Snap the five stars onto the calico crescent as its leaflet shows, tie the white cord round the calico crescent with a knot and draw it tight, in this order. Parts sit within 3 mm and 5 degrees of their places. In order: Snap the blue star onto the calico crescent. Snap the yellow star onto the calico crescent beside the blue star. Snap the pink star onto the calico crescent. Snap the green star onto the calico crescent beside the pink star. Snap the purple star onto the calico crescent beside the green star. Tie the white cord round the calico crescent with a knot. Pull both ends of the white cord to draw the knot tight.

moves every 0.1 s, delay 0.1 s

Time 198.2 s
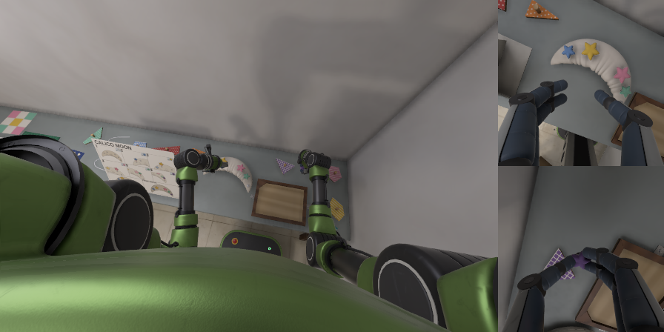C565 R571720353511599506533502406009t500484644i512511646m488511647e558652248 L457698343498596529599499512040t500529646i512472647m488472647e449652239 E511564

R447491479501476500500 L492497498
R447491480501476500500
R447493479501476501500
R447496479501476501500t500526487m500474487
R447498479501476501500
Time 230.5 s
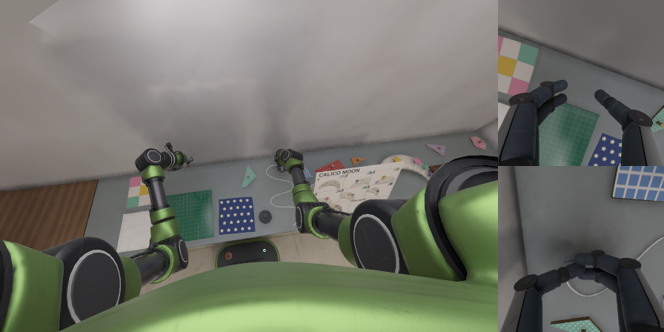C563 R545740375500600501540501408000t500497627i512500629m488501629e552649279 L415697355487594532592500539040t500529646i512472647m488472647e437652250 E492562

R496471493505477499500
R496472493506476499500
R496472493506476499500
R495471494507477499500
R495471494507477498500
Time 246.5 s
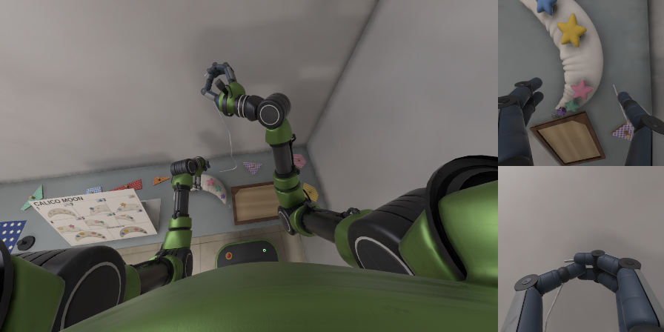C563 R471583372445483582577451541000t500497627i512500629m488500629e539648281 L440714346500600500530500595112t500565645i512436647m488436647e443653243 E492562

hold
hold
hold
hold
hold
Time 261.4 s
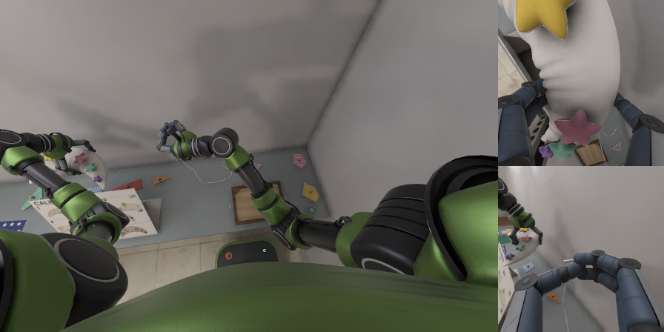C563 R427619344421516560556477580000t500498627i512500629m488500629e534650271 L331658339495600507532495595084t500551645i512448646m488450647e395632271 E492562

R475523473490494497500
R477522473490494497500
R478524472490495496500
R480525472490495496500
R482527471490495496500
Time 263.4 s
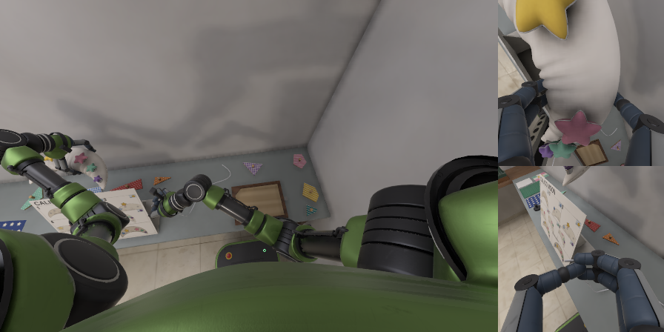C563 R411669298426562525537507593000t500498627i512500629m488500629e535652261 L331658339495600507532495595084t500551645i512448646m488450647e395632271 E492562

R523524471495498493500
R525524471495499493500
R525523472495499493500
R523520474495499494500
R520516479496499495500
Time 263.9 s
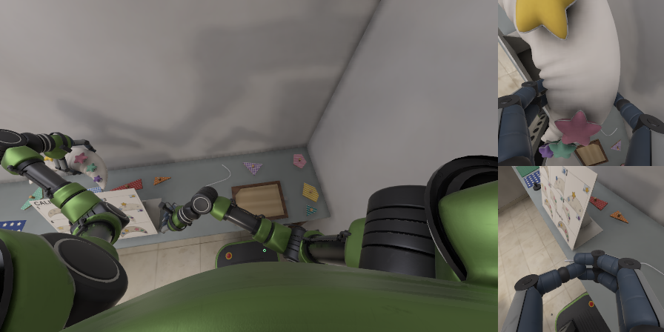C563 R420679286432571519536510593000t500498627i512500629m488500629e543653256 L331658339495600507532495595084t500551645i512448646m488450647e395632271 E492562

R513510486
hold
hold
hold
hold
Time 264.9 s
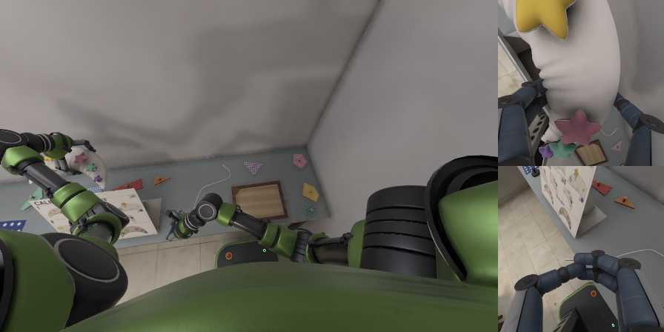C563 R425684280435574515536512593000t500498627i512500629m488500629e547654254 L331658339495600507532495595084t500551645i512448646m488450647e395632271 E492562

hold
hold
R501499499
R498501499
R490507498498501499500
R481514497497502498500
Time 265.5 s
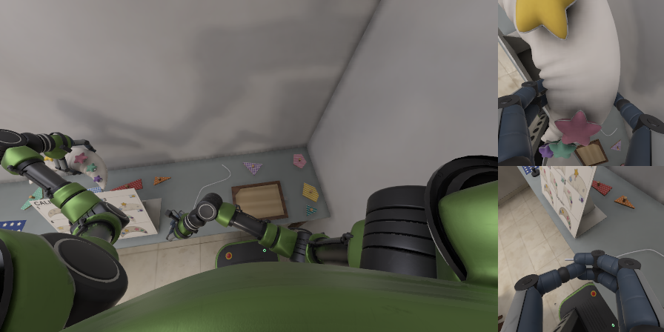C563 R425684280435574515536512593000t500498627i512500629m488500629e547654254 L331658339495600507532495595084t500551645i512448646m488450647e395632271 E492562

R473520497496502496500
R470525499495503496500
R471528502495504495500
R474532506495505495500
R478534510496505495500
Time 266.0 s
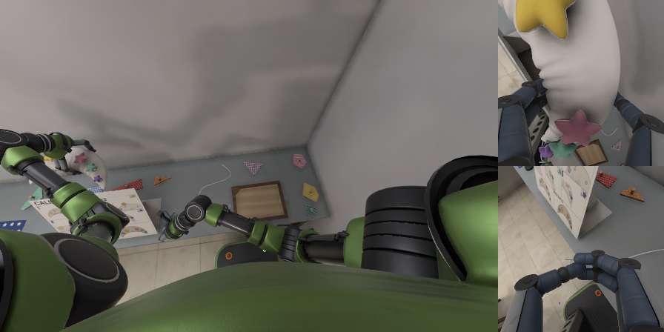C563 R415693280439578513540515590000t500498627i512500629m488500629e537652258 L331658339495600507532495595084t500551645i512448646m488450647e395632271 E492562

R482535513496505495500
R485535516496506496500
R488535519497507496500
R492535522497507496500
R496533525497508496500
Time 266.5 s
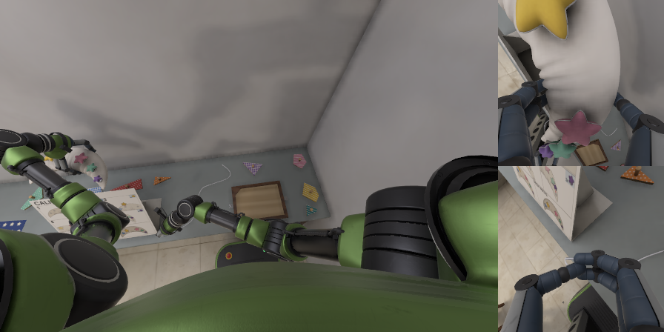C563 R407707286446583513548518586000t500498626i512500629m488500629e525649263 L331658339495600507532495595084t500551645i512448646m488450647e395632271 E492562

R501531529497508496500
R505528531497509496500
R510526532497510496500
R515523533497511496500
R520520532497511497500
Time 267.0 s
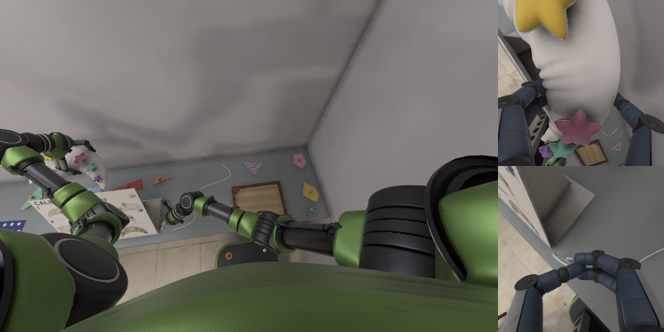C563 R407721298452587515559519579000t500498626i512500629m488500629e517645268 L331658339495600507532495595084t500551645i512448646m488450647e395632271 E492562

R526517530496512497500
R532512526496513497500
R536509521495515497500
R540507513495516497500
R541508504493517498500
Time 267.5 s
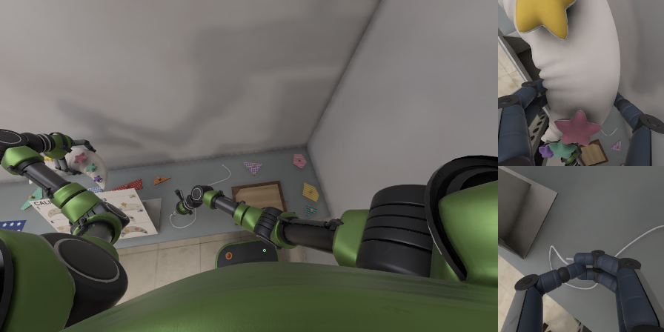C563 R417728310459590517572520566000t500498626i512500629m488500629e521646271 L331658339495600507532495595084t500551645i512448646m488450647e395632271 E492562

R540509492493517498500
R538510483492517499500
R534511475492516499500
R532511472492516500500
R531511473493517500500
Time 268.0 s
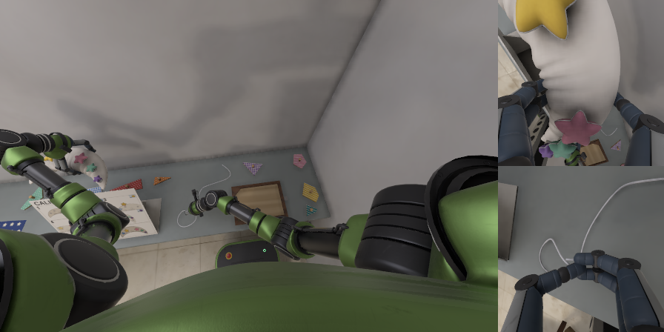C563 R432732307466593516586524545000t500498626i512500629m488500629e535651263 L331658339495600507532495595084t500551645i512448646m488450647e395632271 E492562

R532511479494519500500
R531509490495521501500
R529508498496521501500
R526506505497520502500
R521505506498517501500
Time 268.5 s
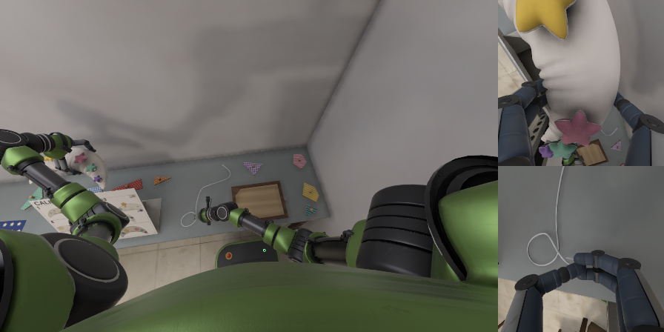C563 R445736300470594517595527519000t500498626i512500629m488500629e547654255 L331658339495600507532495595084t500551645i512448646m488450647e395632271 E492562

R514503504499511501500
hold
R502500500501502500500
hold
hold
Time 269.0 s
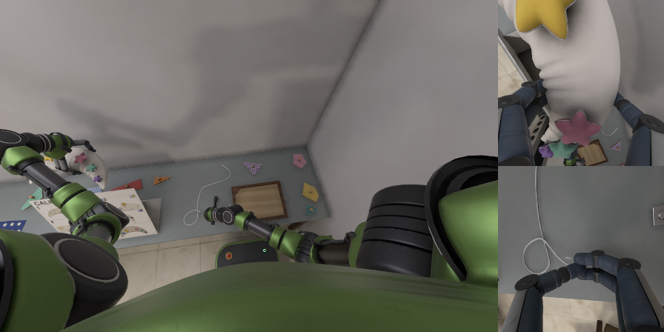C563 R450737302472594519596528503000t500498626i512500629m488500629e551654253 L331658339495600507532495595084t500551645i512448646m488450647e395632271 E492562

hold
R500497497 L512499501
R499495495t500513490m500489493 L523499503500501500500
R498494493t500512491i500489493 L541499507
R498494493i500490493m500490493 L553499509
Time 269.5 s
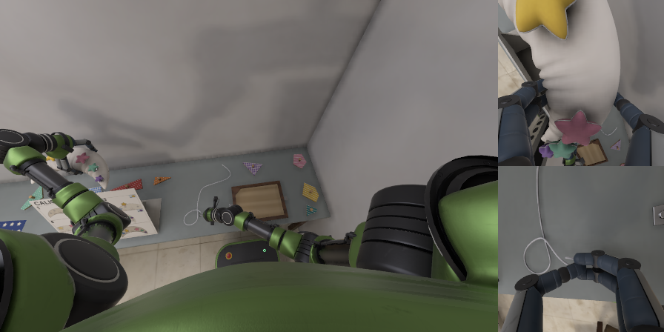C563 R450737302472594520596528503000t500498626i512500629m488500629e551654253 L333658339495600507532495595084t500551645i512448646m488450647e396633271 E492562

R499495495t500511492i500490494m500490494 L564500511500501500500
L568500511500502500500
Ri500491494m500491494 L570500512
L570500512
L570500512500501499500
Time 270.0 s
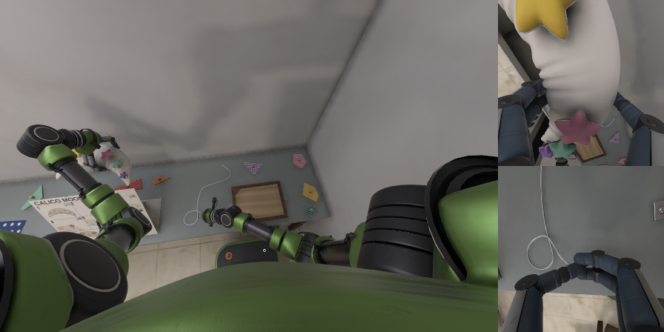C563 R449735300472594520596528503000t500498627i512500629m488500629e551654252 L357659344495600507534495594084t500551645i512448646m488450647e410641269 E492562

L571500512501502499500
Rt500511493 L571501511
L571502512
L570506512500501499500
L568510512500502499500
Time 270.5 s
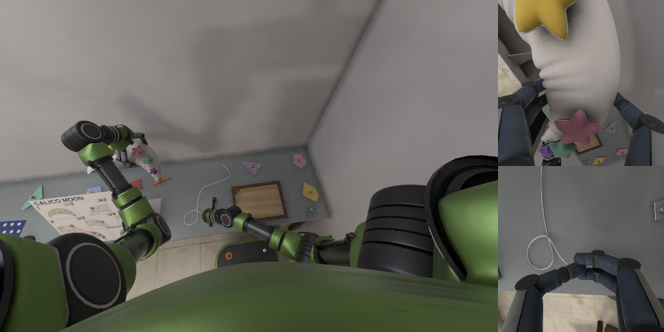C563 R448735300472594520596528503000t500498627i512500629m488500629e551654252 L385660349495600508536495593084t500551645i512448646m488450647e424647266 E492562

L567517512499502499500
L565523511
L563529511499502499500
L560534510499502499500
L557539510499502499500
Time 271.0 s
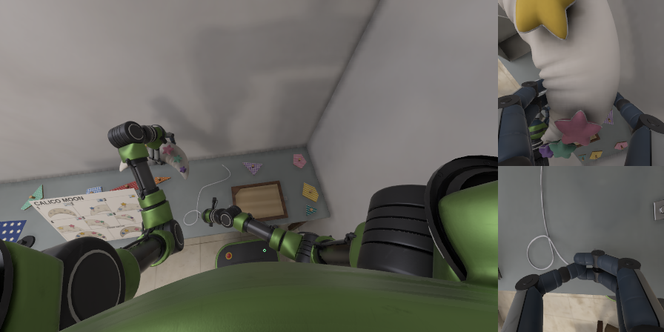C563 R448735300472594520596528503000t500498627i512500630m488500629e551654252 L412667355496600506538495592084t500551645i512448646m488450647e434650262 E492562

L554543510498501499500
L550547509498501499500
L545551507
L537553504499501499500
L529554501499501499500
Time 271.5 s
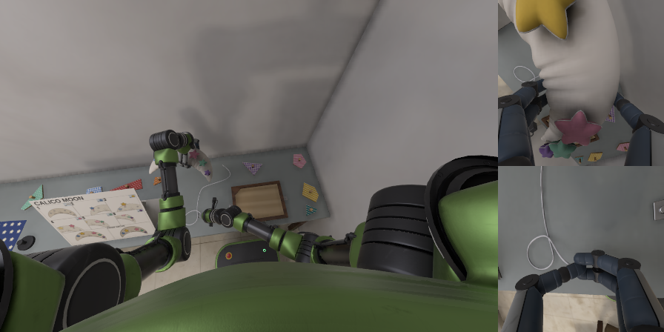C563 R448735300472594520596528503000t500498627i512500630m488500629e551654252 L433685359498600503539498592084t500551645i512448646m488450647e440651258 E492562

L520555498499501499500
L514556495
L509556494499500499500
L506556492
L504556491499500499500
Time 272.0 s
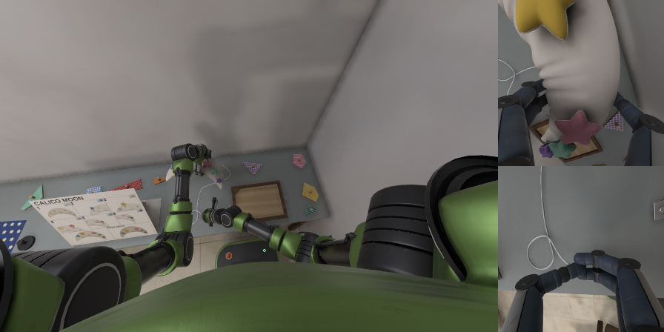C563 R448735300472594520596528503000t500498627i512500630m488500629e551654252 L442708359499600501541499591084t500551645i512448646m488450647e442652256 E492562

L504554488
L504546482
L504535476500500500500
L503523469
L503514465
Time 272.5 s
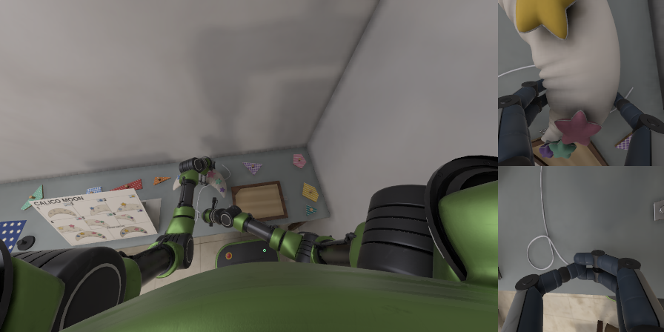C563 R448735300472594520596528503000t500498627i512500630m488500629e551654252 L443729353500600500541500591084t500551645i512448646m488450647e442652254 E492562

L502508463
L502505462
L502505463500501500500
L502506466
L502507473500502500500
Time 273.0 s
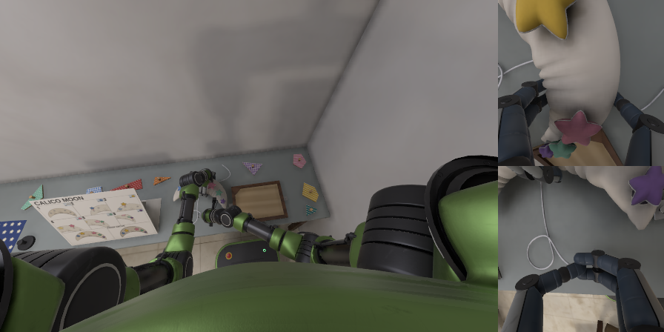C562 R448735300472594520596528503000t500498627i512500630m488500629e551654253 L444734339500600500541500591084t500551645i512448646m488450647e443654240 E492562

L502509480500503500500
L502510486500503500500
L502510489499503500500
L501507493
hold
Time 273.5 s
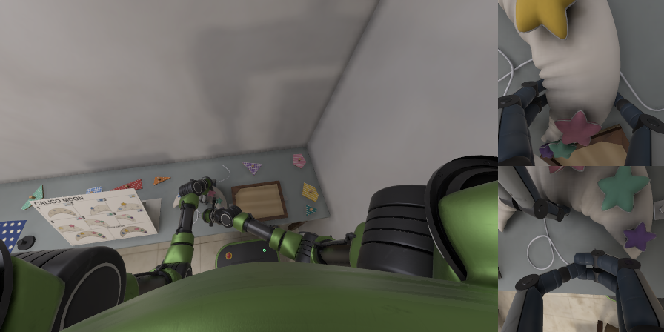C562 R448735300472594520596528503000t500498627i512500630m488500629e551654253 L445738331501600500544500590084t500551645i512448646m488450647e443654234 E492562

hold
hold
hold
L501500499
Lt500487500i500511500m500511500
Lt500499500i500500501m500500501
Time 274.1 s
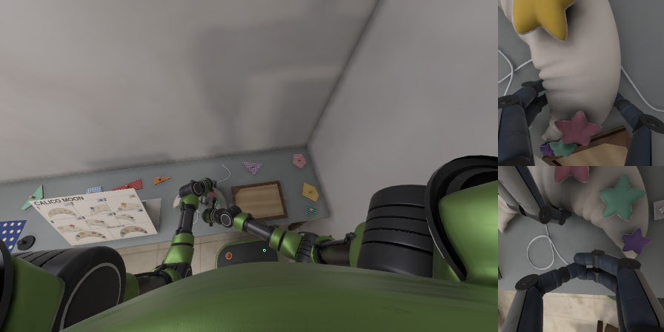C562 R448735300472594520596528503000t500498627i512500630m488500629e551654253 L445739330500600500545500589084t500551645i512448646m488450647e443654234 E492562

Lt500501500i500499500m500499500
Lt500502500i500498500m500498500
Lt500503500i500497500m500497500
Lt500508500i500493500m500492500
Lt500510500i500493500m500491500
Lt500507501i500496500
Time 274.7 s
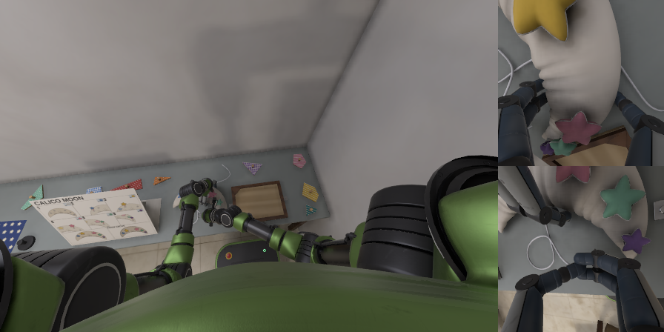C562 R448735300472594520596528503000t500498627i512500630m488500629e551654253 L445739330500600499545500589095t500556645i512443647m488445647e443654234 E492562

Lt500502501
Lt500499500m500499500
Lt500499500
hold
hold
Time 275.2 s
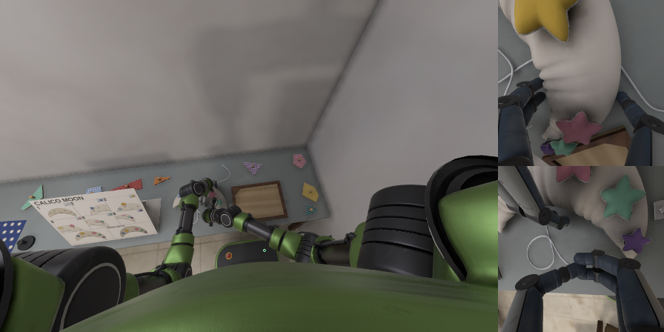C562 R448735300472594520596528503000t500498627i512500630m488500629e551654253 L445739330501600499545500589106t500562646i512439647m488439647e443654234 E492562

hold
hold
L500500499
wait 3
L500490500
L500479500
L500466501
L500458502
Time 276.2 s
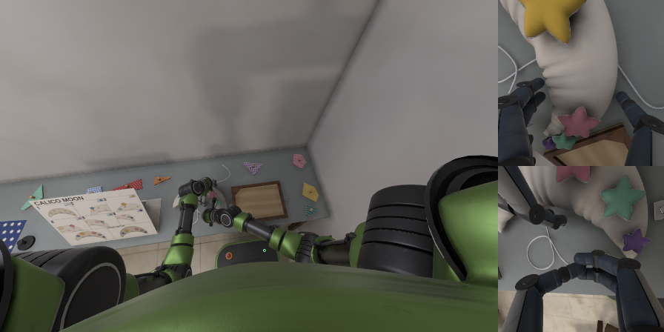C562 R448735300472594520596528503000t500498627i512500630m488500629e551654253 L445735330500600499545500589106t500562646i512439647m488439647e443654233 E492562

L499453506
L499452511
L498453519
L497455525
L497462525
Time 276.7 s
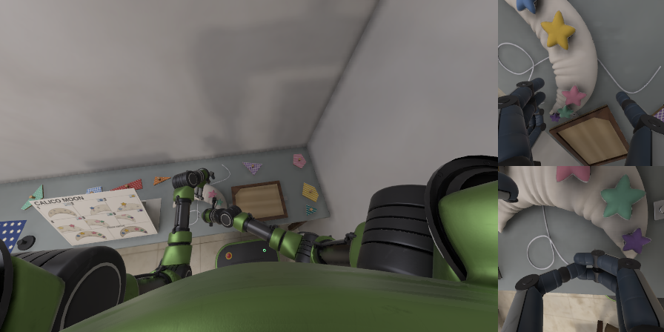C562 R448735300472594520596528503000t500498627i512500630m488500629e551654253 L444717335500600500545500589106t500562646i512439647m488439647e443654233 E492562

L497471520
L498482512
hold
hold
L501499499
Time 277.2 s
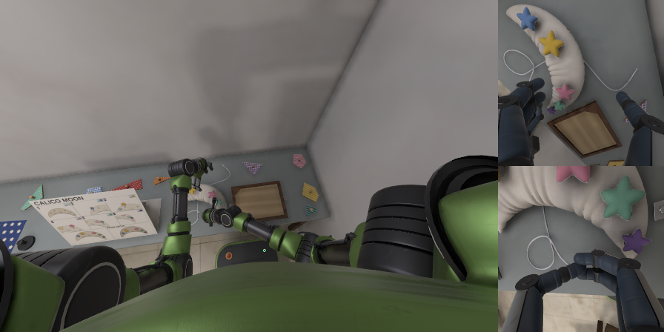C563 R448735300472594520596528503000t500498627i512500630m488500629e551654253 L443708341501600499545500589106t500562646i512439647m488439647e443654240 E492562

hold
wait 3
Lt500502500i500498500m500498500
Lt500506500i500494500m500494500
Lt500510500i500490500m500490500
Lt500510500i500490500m500490500
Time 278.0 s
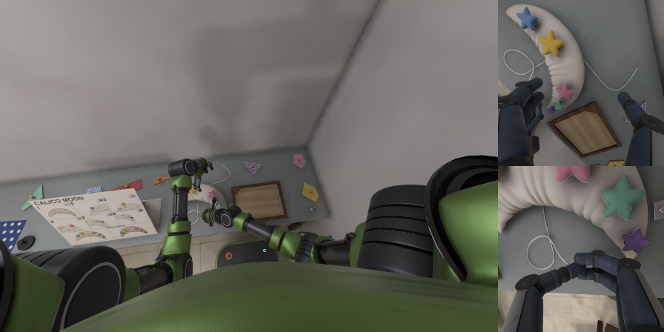C562 R448735300472594520596528503000t500498627i512500630m488500629e551654253 L443708341501600499545500589114t500566646i512435647m488435647e443654240 E492562

Lt500507500
Li500497500
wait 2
L506501508501501500500t500496500i500505500m500504500
L511503519t500488500i500512500m500512500
L519506533500502500500i500512500
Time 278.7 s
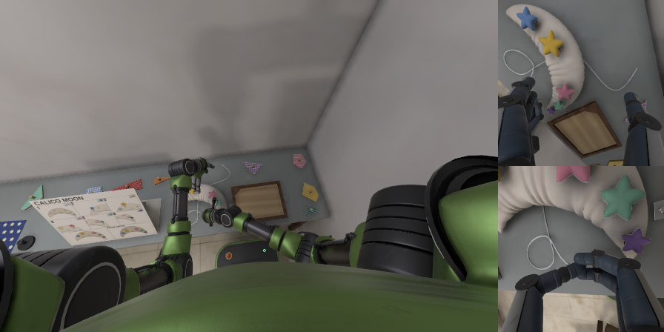C562 R448735300472594520596528503000t500498627i512500630m488500629e551654253 L443708342501600500545500589126t500574646i512427647m488427647e443654240 E492562

L524509543500502500500t500489499i500511499m500510499
L528510549500502500500t500489500i500511500m500510500
L529511550501502500500t500489500i500512500m500511500
L527514546t500488500i500512500m500511500
L525519541501501500500t500489499i500512497m500511499
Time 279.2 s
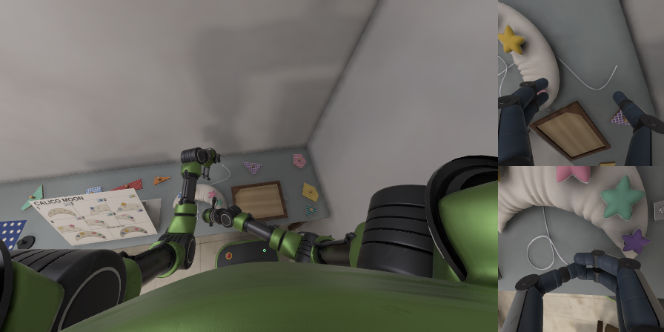C563 R448735300472594520596528503000t500498627i512500630m488500629e551654252 L452712358500600499547500588092t500556646i512446647m488445647e443651257 E492562

L521524535t500489494i500512492m500511495
L518527529t500488488i500514485m500512489
L514527523t500487485i500512487m500513485
L512523518t500488489i500510492m500511489
L508515511t500489494i500510497m500510494
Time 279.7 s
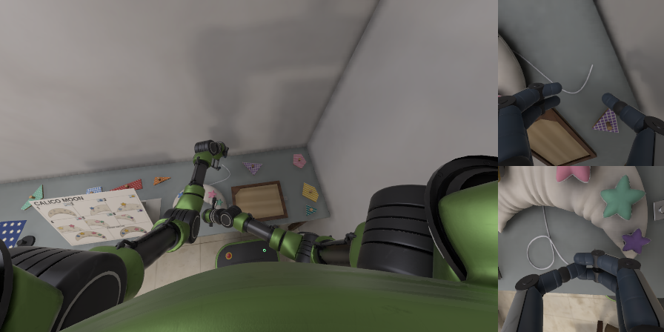C563 R448735300472594520596528503000t500498627i512500630m488500629e551654252 L461722373500600499548500588052t500536635i512468633m488465637e446646274 E492562

Lt500490498i500512499m500510498
Lt500488500i500510500m500512500
L500499500t500496499i500502499m500503499
Lt500498500i500502500m500502500
Lt500498499i500502499m500502499
